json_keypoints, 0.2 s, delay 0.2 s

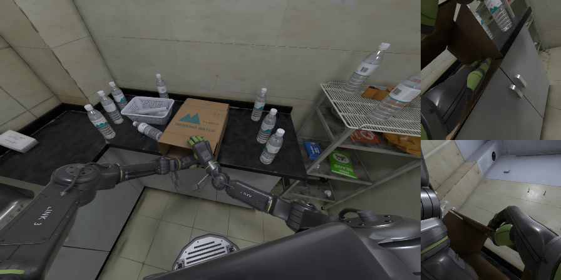R 531 -27 923, 87 33 -36, 34 13 93, 0, tips 15 45 122, 20 59 124, 4 60 124, -12 58 121, -28 58 109. L 502 -46 742, 11 -32 -94, -33 88 -34, 26, tips 56 -104 75, 27 -144 96, 5 -146 109, -18 -145 97, -39 -120 89. Base. Head -13 49. Camera 97 -18 1433, 64 -15 -75, -23 -97 0
{"right": {"points": [426.8, -66.2, 967.1, 527.8, -27.8, 914.0, 534.7, -25.2, 932.7], "thumb": [15.2, 45.2, 122.5], "index": [20.0, 58.7, 124.1], "middle": [4.2, 59.8, 124.3], "ring": [-12.2, 57.7, 120.9], "little": [-28.0, 58.0, 108.9]}, "left": {"points": [488.6, -7.8, 855.2, 494.2, -26.1, 734.5, 509.5, -66.7, 750.2], "thumb": [55.7, -103.7, 74.8], "index": [27.2, -143.7, 96.3], "middle": [5.2, -146.0, 109.2], "ring": [-17.6, -144.9, 97.5], "little": [-39.2, -120.4, 88.5]}, "base": [0.0, 0.0, 0.000], "head": [-0.234, 0.847]}

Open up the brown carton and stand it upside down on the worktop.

{"right": {"points": [428.7, -68.0, 960.6, 527.7, -28.7, 904.6, 535.1, -26.0, 923.0], "thumb": [21.2, 80.0, 100.6], "index": [19.5, 36.7, 113.2], "middle": [4.9, 47.5, 119.1], "ring": [-11.6, 53.0, 119.6], "little": [-27.9, 58.0, 108.9]}, "left": {"points": [507.8, -41.5, 851.7, 512.1, -60.1, 730.8, 525.3, -103.0, 747.3], "thumb": [55.6, -103.8, 74.7], "index": [27.1, -143.6, 96.4], "middle": [4.4, -150.3, 104.9], "ring": [-17.7, -145.3, 97.1], "little": [-40.3, -122.9, 84.9]}}
